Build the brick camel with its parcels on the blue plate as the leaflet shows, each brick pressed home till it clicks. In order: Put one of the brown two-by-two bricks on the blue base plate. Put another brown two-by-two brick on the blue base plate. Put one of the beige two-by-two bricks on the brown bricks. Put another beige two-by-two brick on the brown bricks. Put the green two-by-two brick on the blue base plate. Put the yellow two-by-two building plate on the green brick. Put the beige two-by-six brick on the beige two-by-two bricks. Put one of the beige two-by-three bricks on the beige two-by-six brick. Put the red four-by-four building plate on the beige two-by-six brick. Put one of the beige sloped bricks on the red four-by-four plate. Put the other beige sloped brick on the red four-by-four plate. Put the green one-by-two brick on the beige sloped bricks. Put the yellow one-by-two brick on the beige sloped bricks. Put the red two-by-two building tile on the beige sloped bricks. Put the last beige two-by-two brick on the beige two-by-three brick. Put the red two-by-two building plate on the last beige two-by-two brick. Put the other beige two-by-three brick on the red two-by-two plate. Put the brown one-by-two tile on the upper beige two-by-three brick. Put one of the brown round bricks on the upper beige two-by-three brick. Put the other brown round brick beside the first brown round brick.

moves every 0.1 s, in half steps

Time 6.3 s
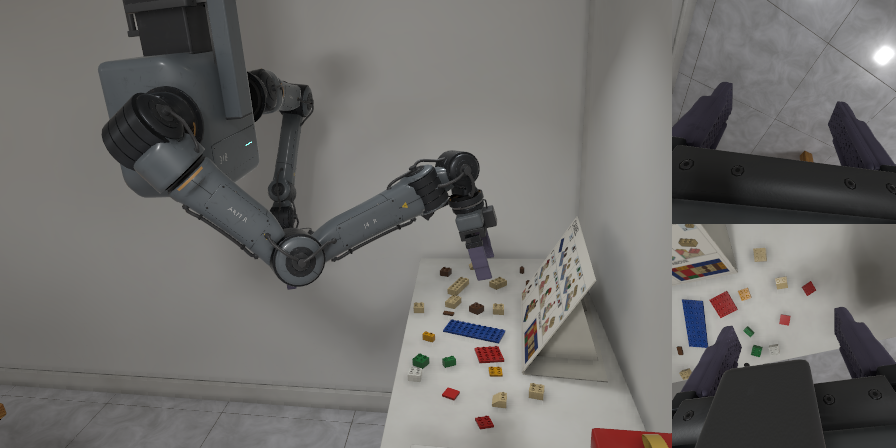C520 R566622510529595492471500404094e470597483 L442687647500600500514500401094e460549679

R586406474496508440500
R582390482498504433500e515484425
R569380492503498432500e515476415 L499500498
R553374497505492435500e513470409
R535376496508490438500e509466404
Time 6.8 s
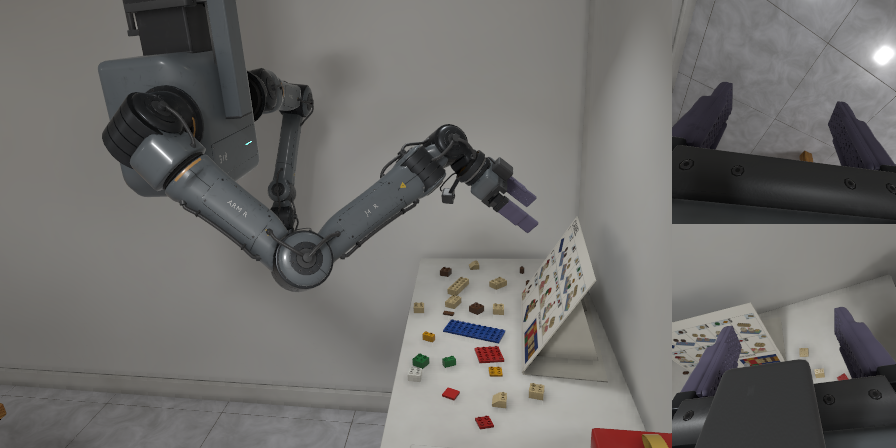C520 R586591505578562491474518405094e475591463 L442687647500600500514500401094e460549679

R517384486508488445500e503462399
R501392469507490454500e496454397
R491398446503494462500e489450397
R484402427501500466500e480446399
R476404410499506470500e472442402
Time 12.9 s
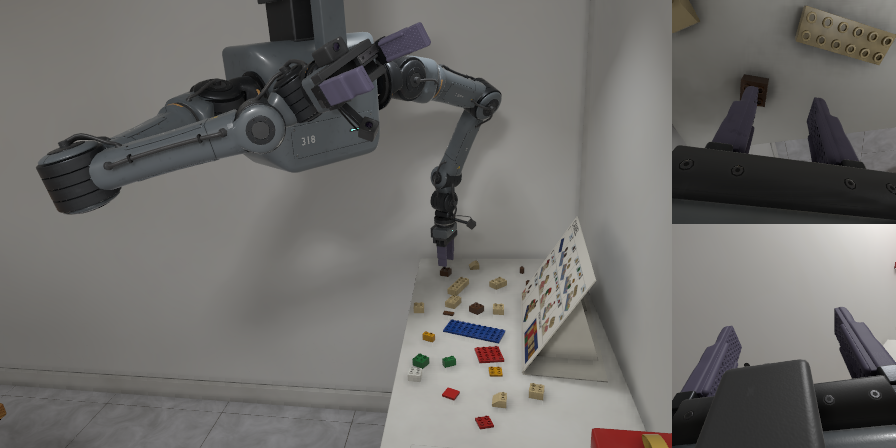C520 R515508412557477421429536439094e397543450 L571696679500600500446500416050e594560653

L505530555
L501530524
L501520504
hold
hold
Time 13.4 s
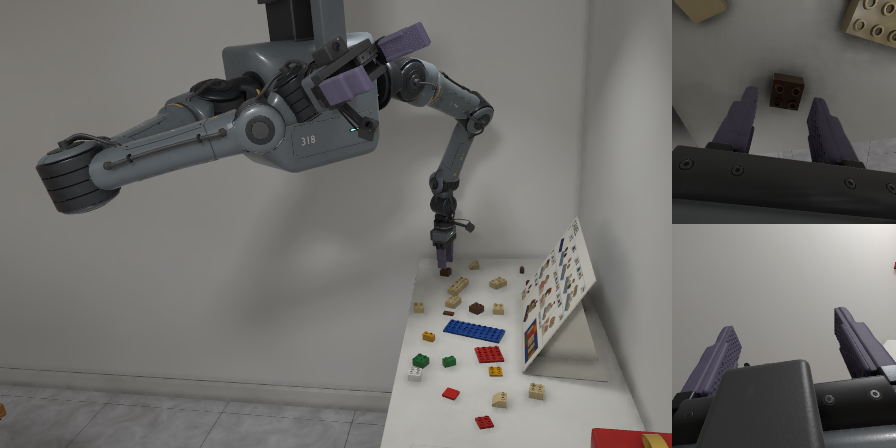C520 R515508412557477421429536439094e397543450 L572702687500600500446500416050e590567654

L500500500
L500504500
L499518498
L498530497500500500491
L498534497
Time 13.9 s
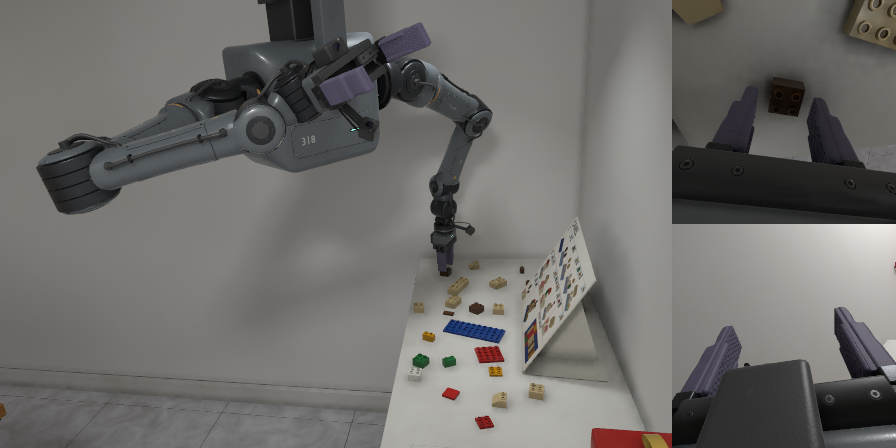C520 R515508412557477421429536439094e397543450 L572705686500600500446500416050e588570653

L499532498
L499520498
hold
hold
L503498500500500500460
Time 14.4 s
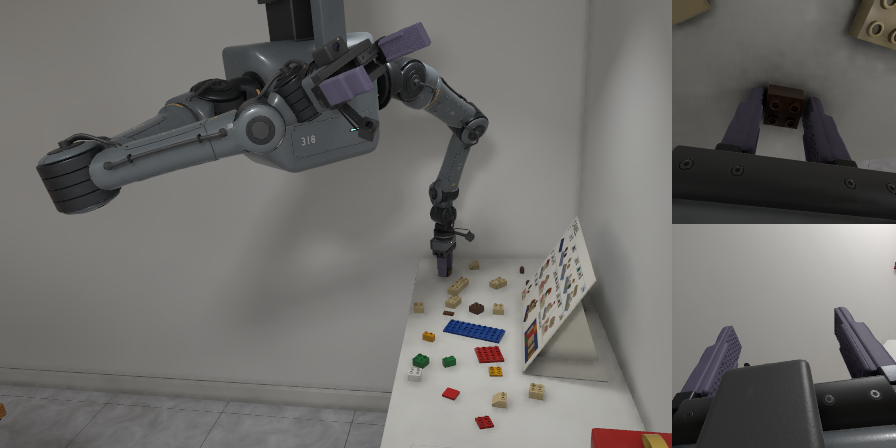C520 R515508412557477421429536439094e397543450 L571710686500600500447500416041e585574653

hold
L500500500
hold
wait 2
L499482498
L499464493
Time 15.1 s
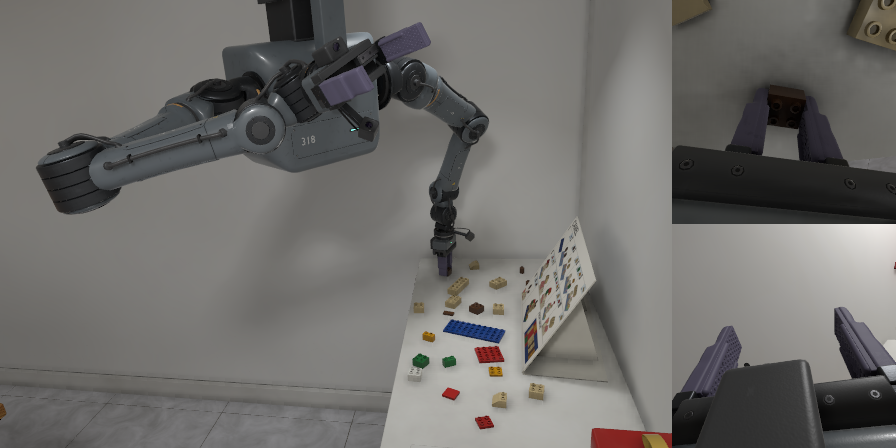C520 R515508412557477421429536439094e397543450 L571708686500600500447500416031e587573653

L500458464
L497464431
L493478407
L491492398
L490498396500498500500
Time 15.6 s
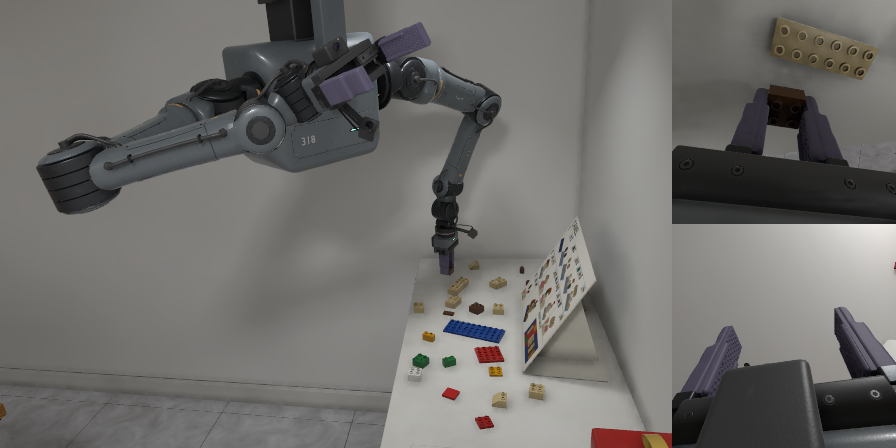C520 R515508412557477421429536439094e397543450 L570701667500600500446500416031e595561651

L492500395
L493500397
L495500395e514504479
L492500395
L491502393498498501500
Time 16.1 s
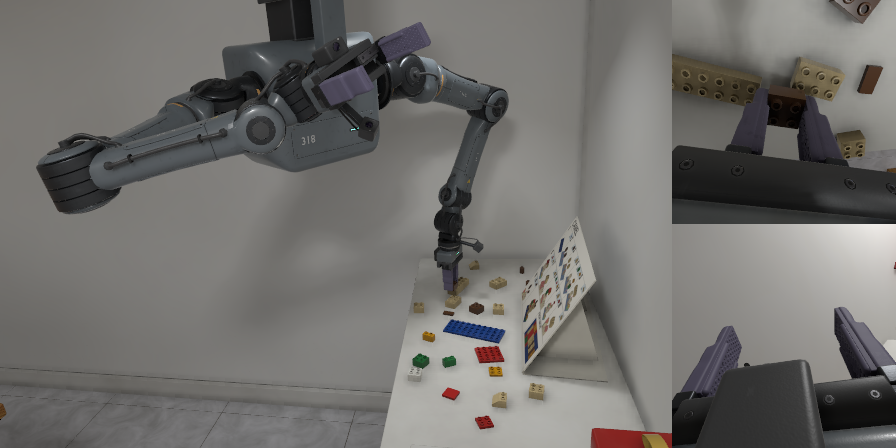C520 R515508412557477421429536439094e397543450 L568700638501600500447500415031e599561647

L490502396
L493500397
L493500394
L493502397
L491506403501498502500
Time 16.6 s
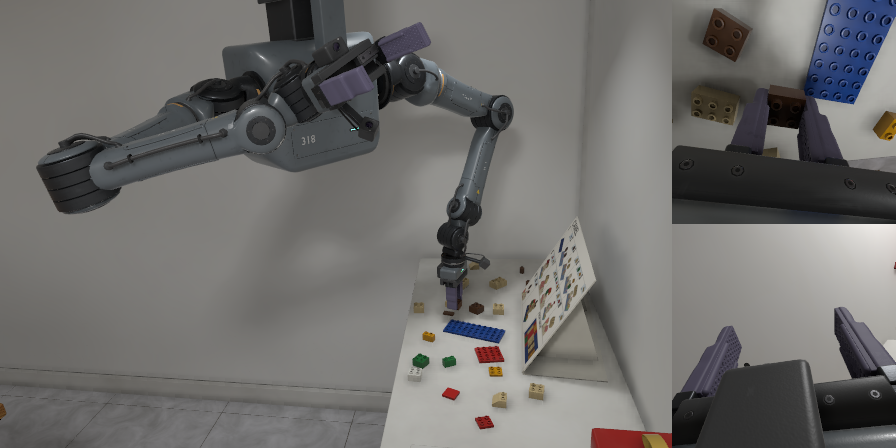C520 R515508412557477421429536439094e397543450 L565701609500600499448499415031e600568639

L493512417
L497520447
L499526476
L499518496
hold
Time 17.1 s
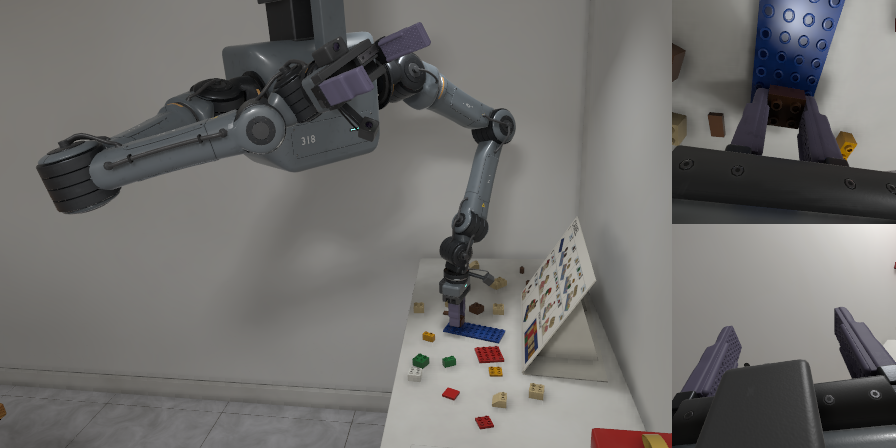C520 R515508412557477421429536439094e397543450 L564706596499600500449500414031e599576632

hold
hold
hold
hold
L498504501
L500508503499502498500
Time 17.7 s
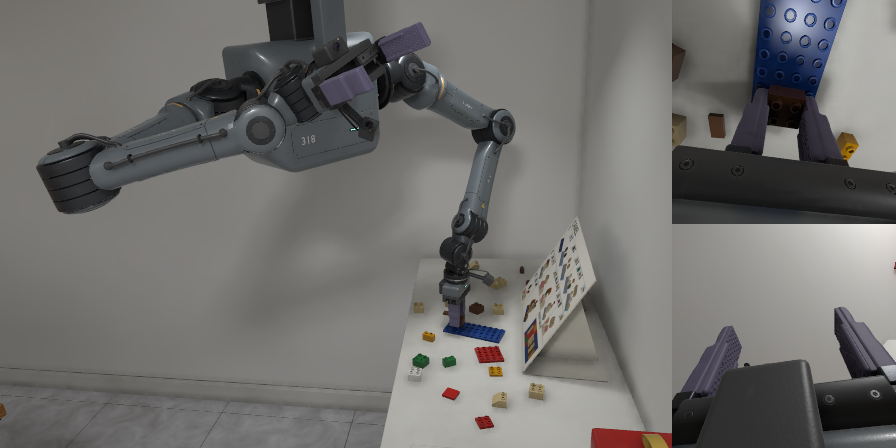C520 R515508412557477421429536439094e397543450 L564706596500600500449500414031e599576632

L500510503
L500510500500500500500
L502510499
L502510499
L500512500
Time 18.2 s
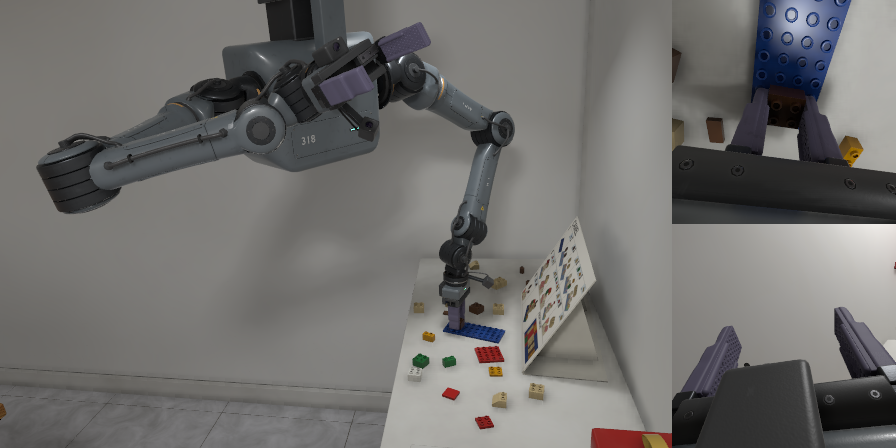C520 R515508412557477421429536439094e397543450 L564708597500600500448500415031e598577632

hold
hold
L500504500500500500510
L500500500500500500512
hold
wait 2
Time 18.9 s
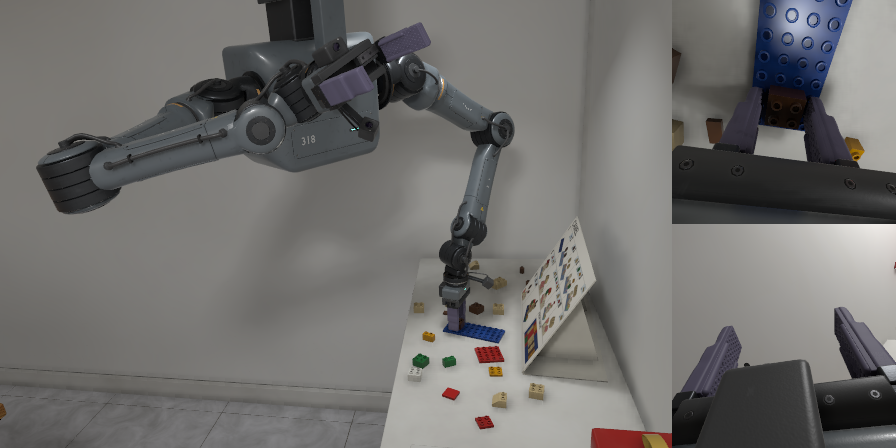C520 R515508412557477421429536439094e397543450 L564708597500600500448500415043e598578632

L500498500
L500484500
L505470506500502500507
L524464527500512500500
L542466551500524500500
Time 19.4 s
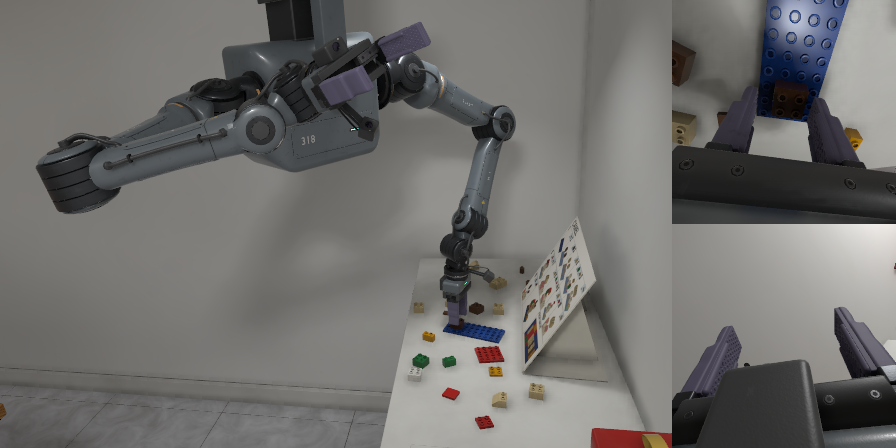C520 R515508412557477421429536439094e397543450 L566703599500600500445500417050e600572635

L556476565500532500500
L561486569500534500500
L557496567500532500500
L551506559500528500500
L531518537500520500500
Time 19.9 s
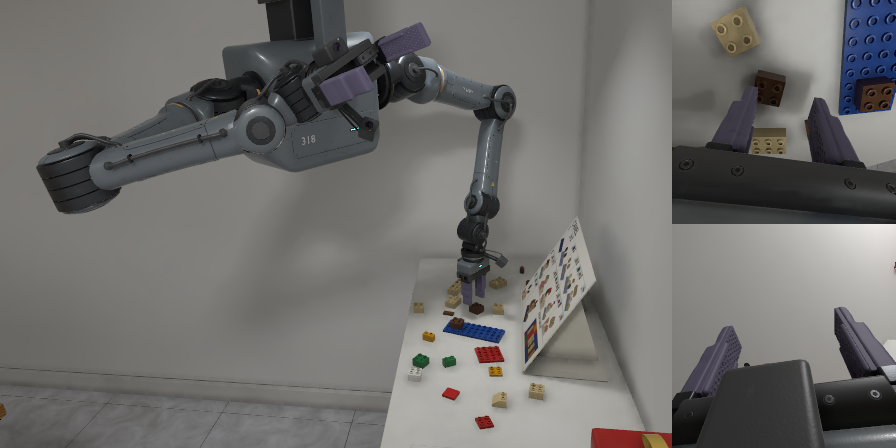C520 R515508412557477421429536439094e397543450 L581700617500600500423500437050e602560642

L511524514500510500500
L498518501
hold
L501500502
hold
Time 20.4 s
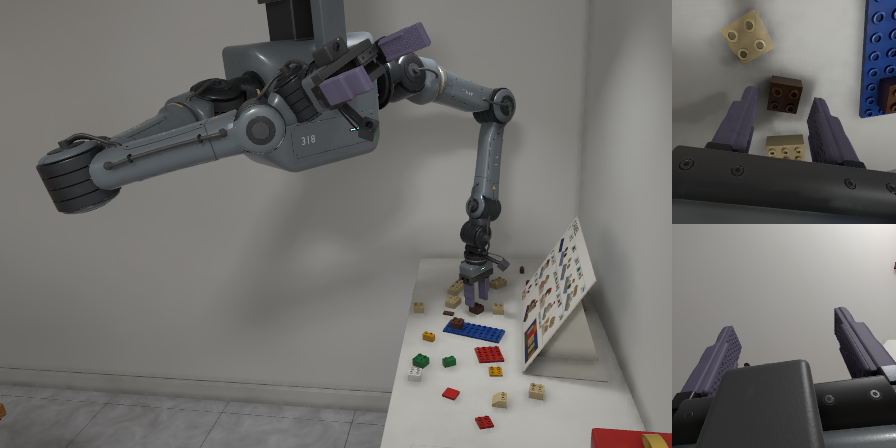C520 R515508412557477421429536439094e397543450 L583703619500600500420500440050e601563641

L500502500
L500512500e503510488
L500524500500498500491
L500528497
L497526500
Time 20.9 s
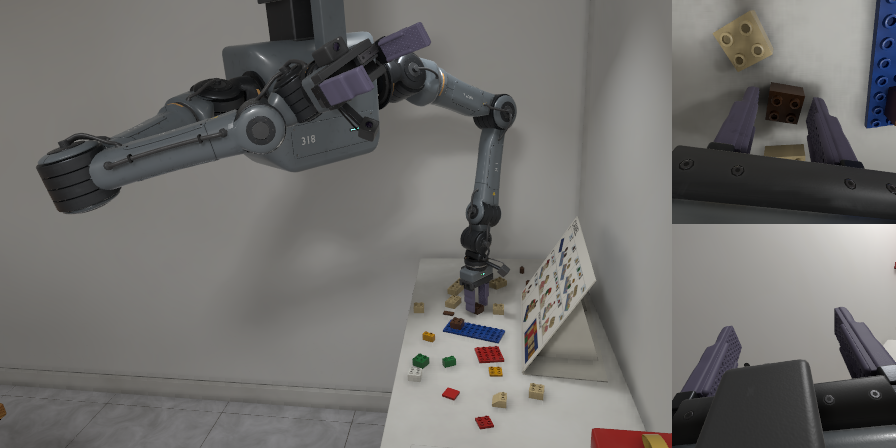C520 R515508412557477421429536439094e397543450 L583708618500600500421500439041e601566638

L498514501
L500504500
hold
L500500500502500499460
hold
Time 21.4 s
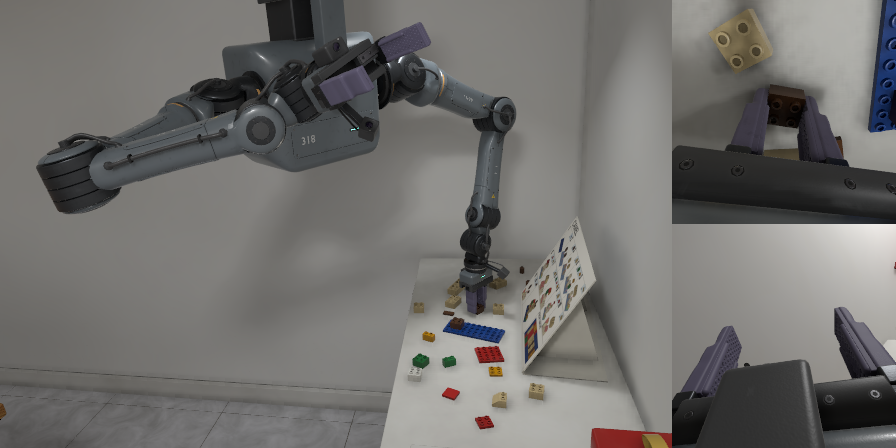C520 R515508412557477421429536439094e397543450 L583710619500600500421500439031e601568638

hold
hold
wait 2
L500484500
L499466493500498500500
L496460465500488500500
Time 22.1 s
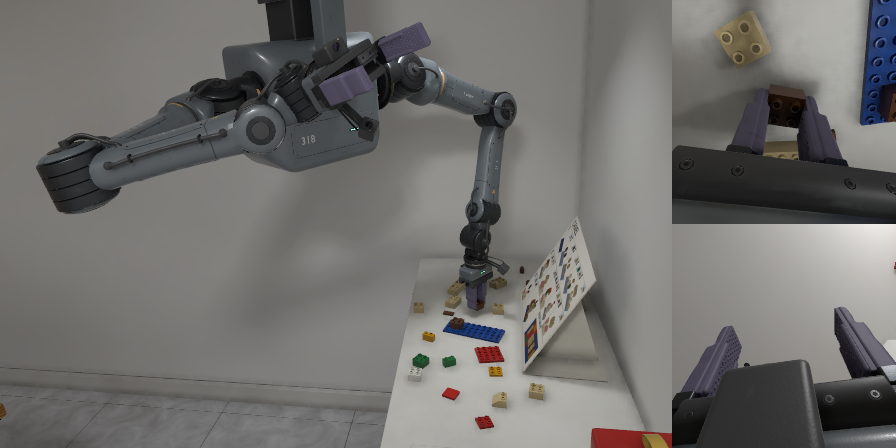C520 R515508412557477421429536439094e397543450 L583705617500600501422501438030e602565639

L490464435500476500500
L486478410500468500500
L485490403500466500500
L485502405500470500500
L486510420500474500500
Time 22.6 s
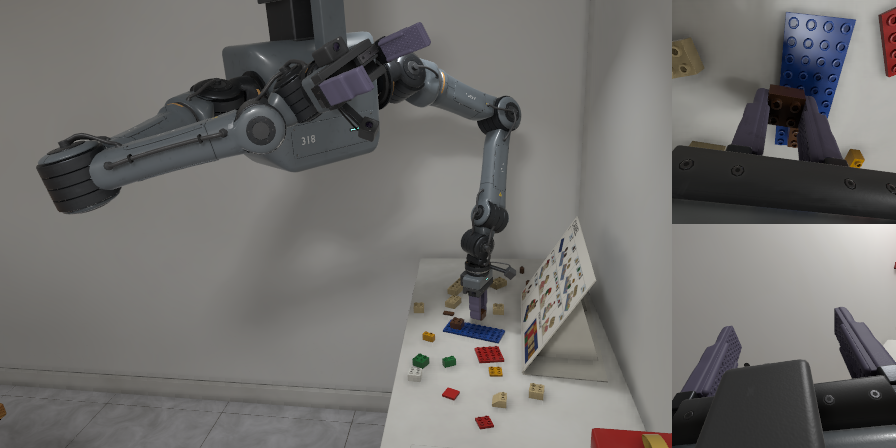C520 R515508412557477421429536439094e397543450 L578701593500600500442500418030e603568633

L491520449500482500500
L497526477500490500500
L499518496
hold
hold
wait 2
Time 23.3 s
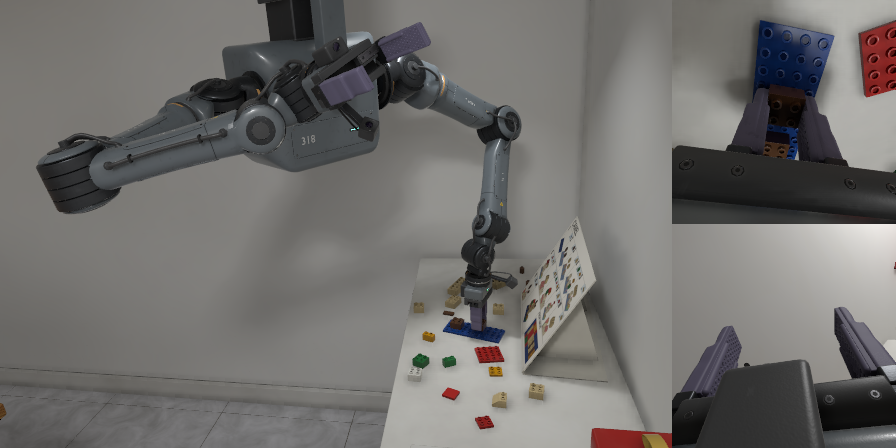C520 R515508412557477421429536439094e397543450 L578705588500600500448500415030e602574628

L500506500
L500510500
L500510500
L501510502
L501510502
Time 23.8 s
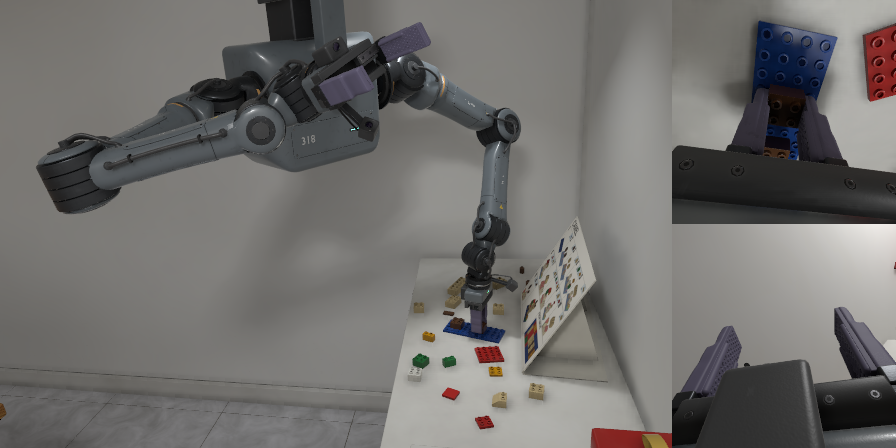C520 R515508412557477421429536439094e397543450 L578707588500600500448500415030e601576628

L500512500
hold
L500508500
hold
hold
L500504500500500500510
L500500500500500500513
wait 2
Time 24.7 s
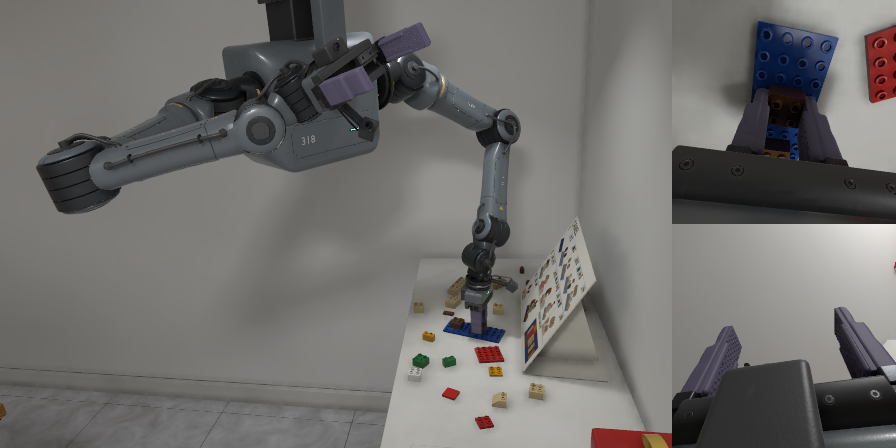C520 R515508412557477421429536439094e397543450 L578708588500600500448500415033e601576627

hold
hold
hold
L500498500
L501482502
L507466509500498500507
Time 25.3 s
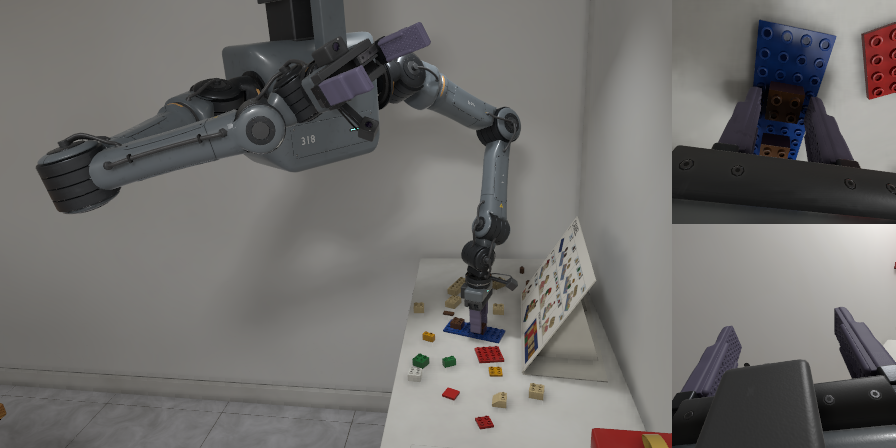C520 R515508412557477421429536439094e397543450 L578705588500600500448500414043e601575628

L527464535500492500500
L545470561500484500500
L556478578500478500500
L560488580500476500500
L557498577500478500500
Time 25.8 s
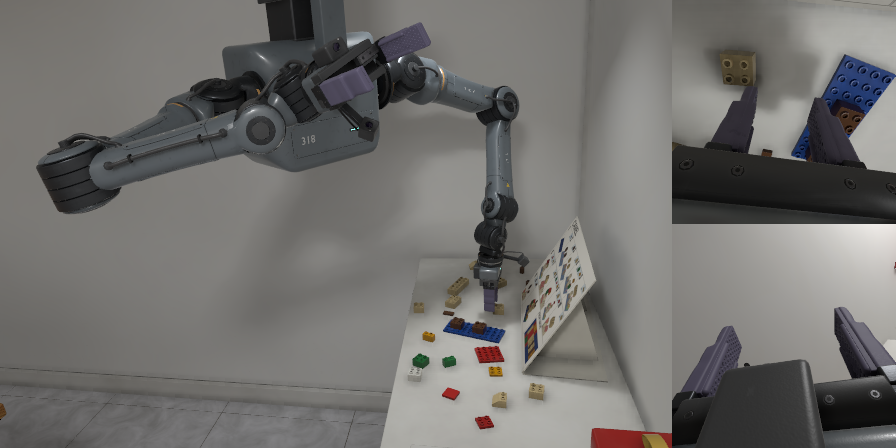C520 R515508412557477421429536439094e397543450 L592699606500600500464501407050e603562638

L550506570500482500500
L533516545500486500500
L515524519500492500500
L502518503
hold
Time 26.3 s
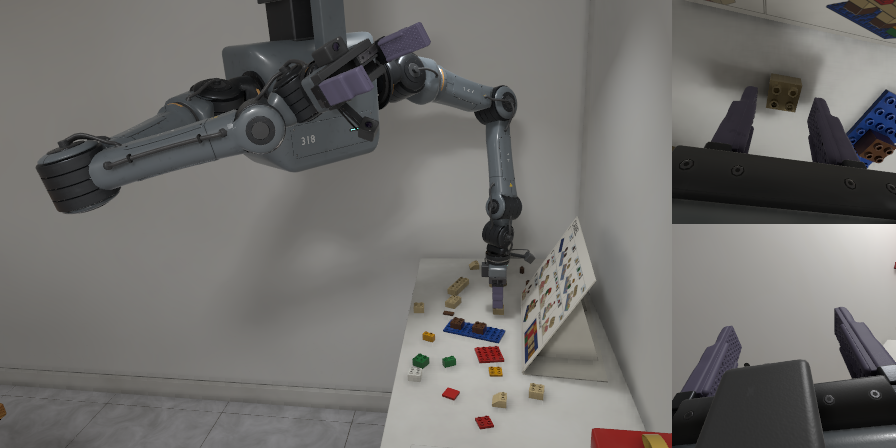C520 R515508412557477421429536439094e397543450 L598703615500600500472500404050e602562640

hold
hold
L499502498
hold
L500508500
L502522499
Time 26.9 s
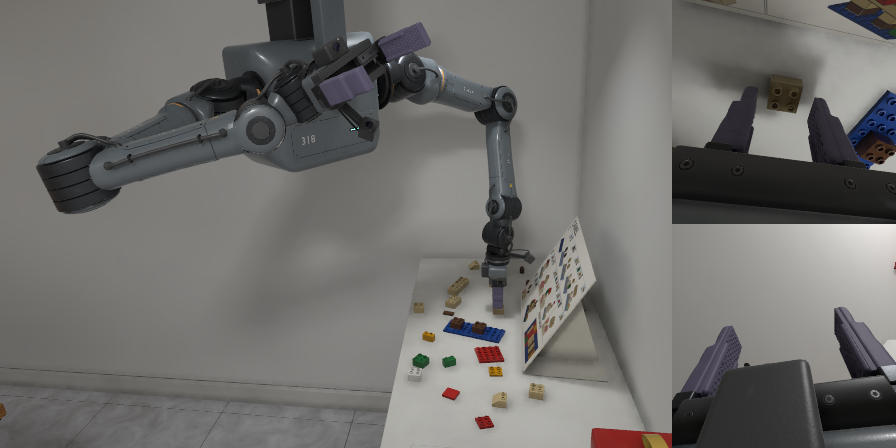C520 R515508412557477421429536439094e397543450 L598704615500600500472501404050e602563640

L500532500498500501491
L500532500
L501522502e501518484
L502510499
hold
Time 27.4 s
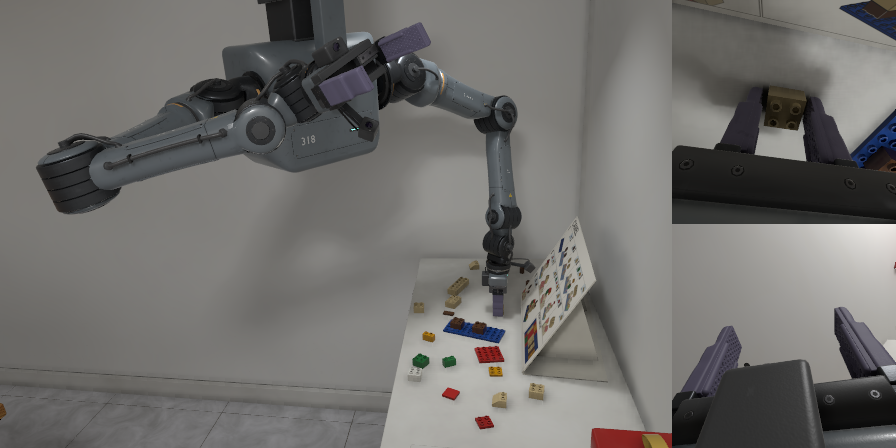C520 R515508412557477421429536439094e397543450 L598710615500600500472499404041e602568636

hold
L500500503502500499460
hold
hold
hold
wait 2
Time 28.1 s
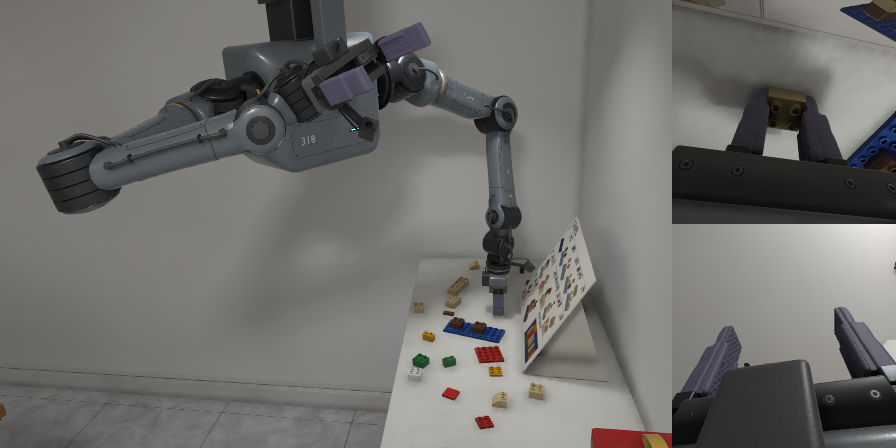C520 R515508412557477421429536439094e397543450 L598710615500600500472500404031e602568636

L499484498
L495468496
L476460486500506500500
L451458472500514500500
L428466460500516500500
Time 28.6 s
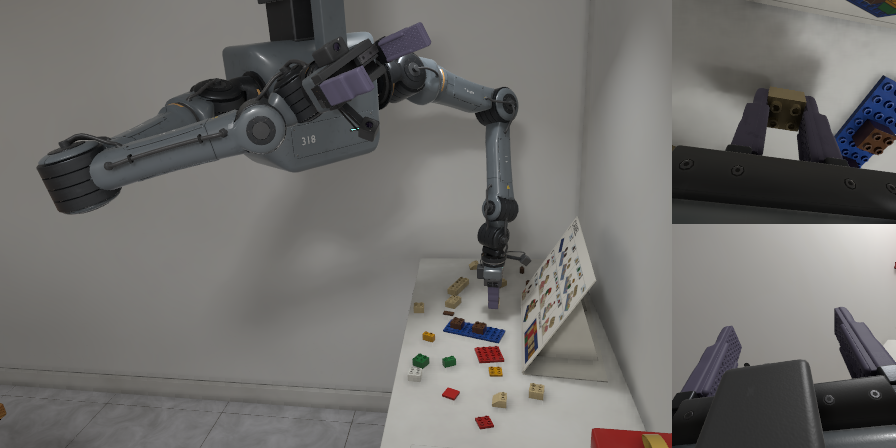C520 R515508412557477421429536439094e397543450 L592702612500600500467500405031e603562639

L420476456500518500500
L415484452500518500500
L416488454500518500500
L421494457500516500500
L433502463500514500500
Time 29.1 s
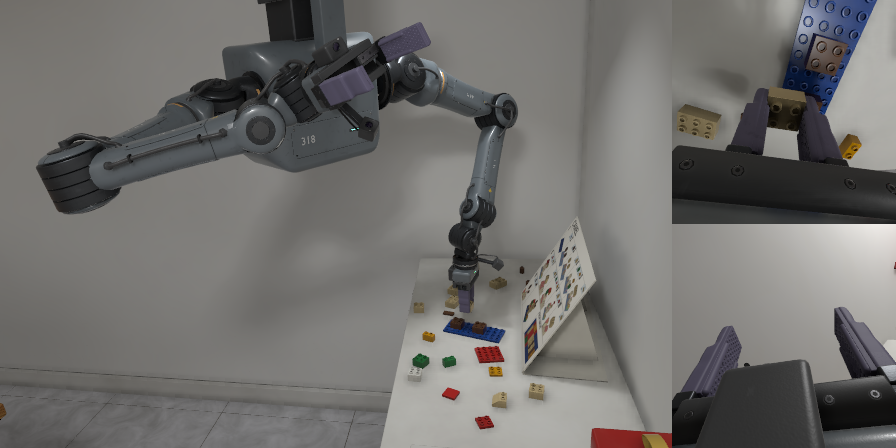C520 R515508412557477421429536439094e397543450 L570698600501600500452501412031e602567637

L457514478500510500500
L483524491
L496518498498502501500
hold
L501500502500500500500
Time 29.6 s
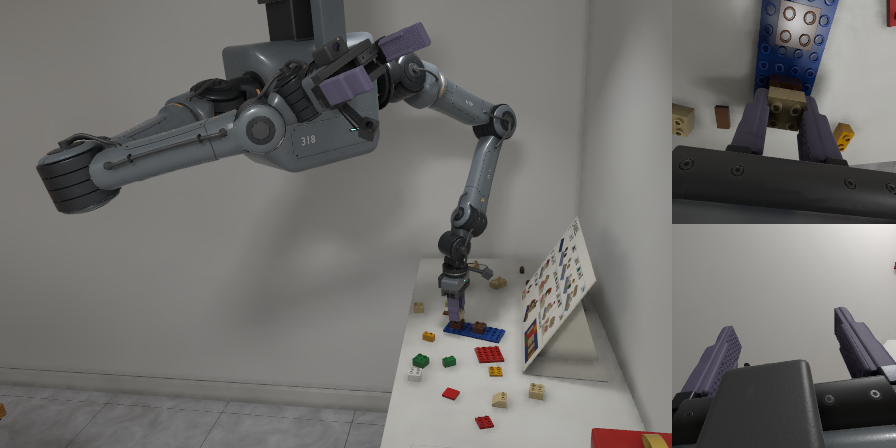C520 R515508412557477421429536439094e397543450 L564701596500600500448500415031e600573634

hold
hold
L502504499
L502508499
L502510499
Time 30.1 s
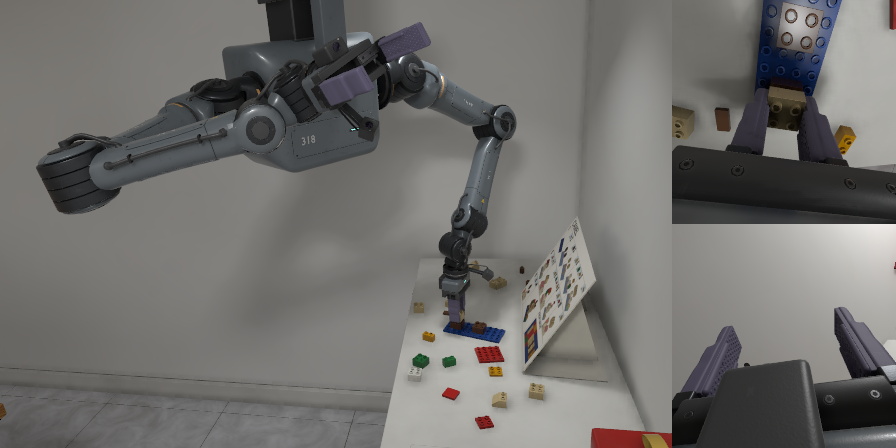C520 R515508412557477421429536439094e397543450 L564703596501600500448500415031e600574634

L500510500
L500512500
L500512500
L500512500
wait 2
L500504500500500500510
L500500500500500500512
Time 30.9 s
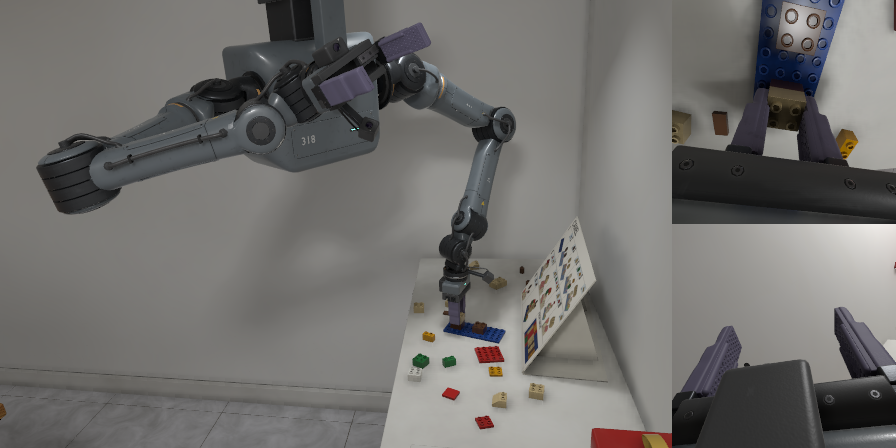C520 R515509412557477421429536439094e397543450 L564704596500600500448500415031e599575633

hold
hold
hold
L500498500
L500484497
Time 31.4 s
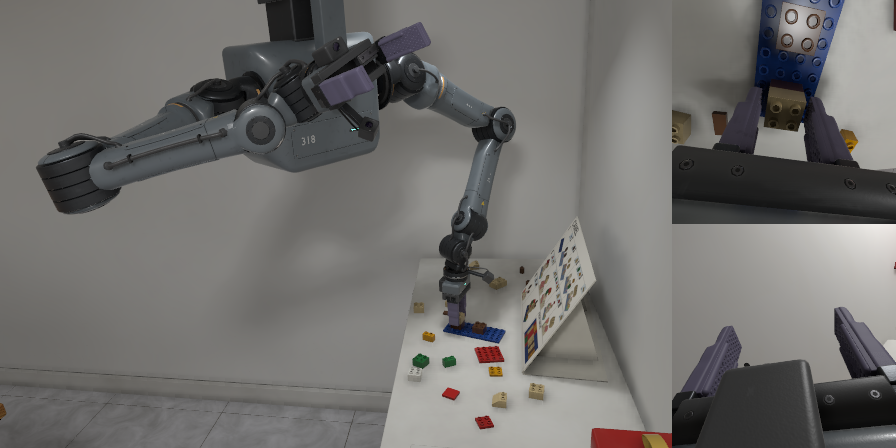C520 R515508412557477421429536439094e397543450 L564704596500600500448500415043e599575633

L500468490500500500507
L503462462500498500500
L503464429e514502469
L502472408500496500500
L501478400
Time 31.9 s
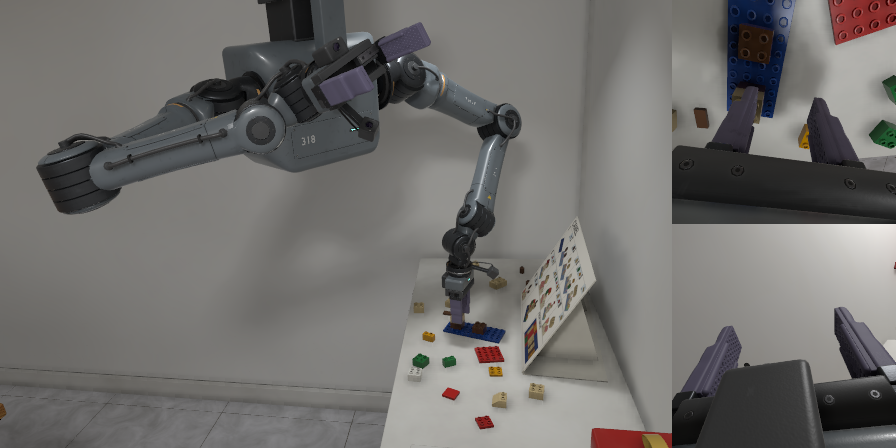C520 R515508412557477421429536439094e397543450 L565695583500600500450500414050e602574628

L504484401500496500500
L509488397500496500500
L514492398501496502500
L524496400501496502500
L535502405500496500500
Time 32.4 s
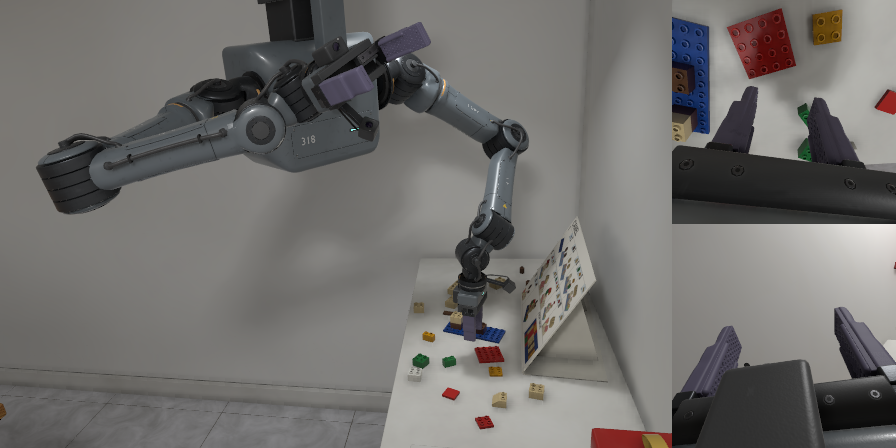C520 R515508412556477421429536439094e397543450 L568692555500600500453500412050e602582610

L546506409500496500500
L552510414500496500500
L560514418500496500500
L564516422500496500500
L565518424499496498500
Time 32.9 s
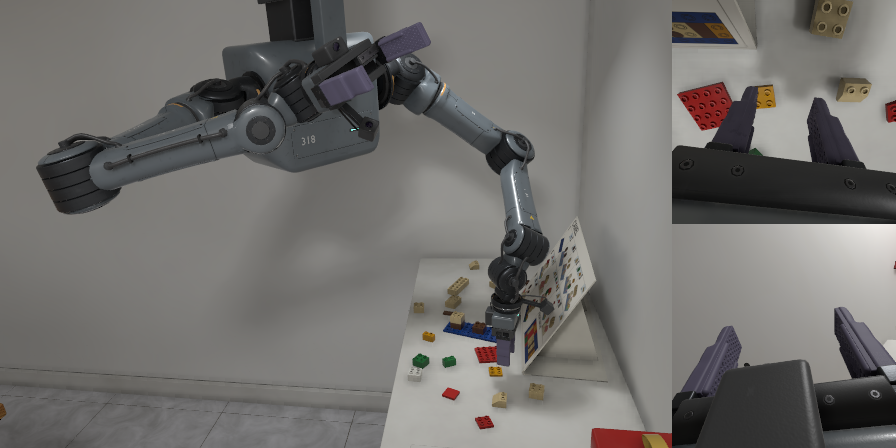C520 R515508412556477421429536439094e397543450 L582695531499600500456500410050e599586592

L560522431
L550526441500498500500
L532528463
L515528483499498498500
L504520499
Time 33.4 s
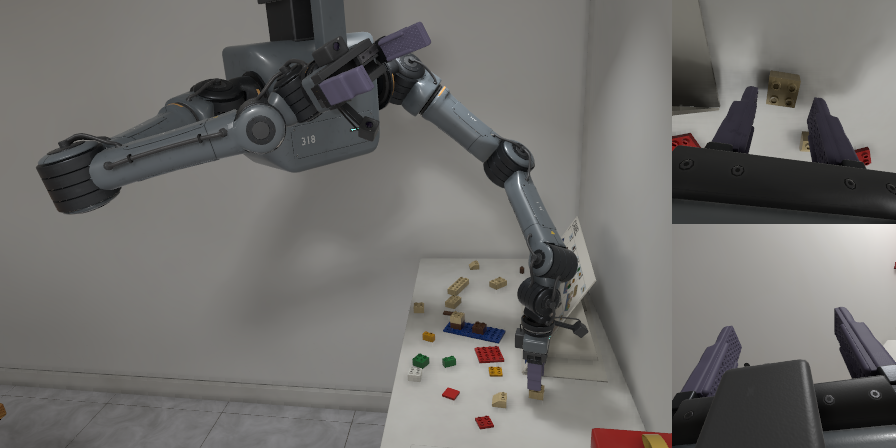C520 R515508412557477421429536439094e397543450 L593702517500600500458500409050e594588577

hold
hold
hold
L500514500500498500500
L503530500500498500491
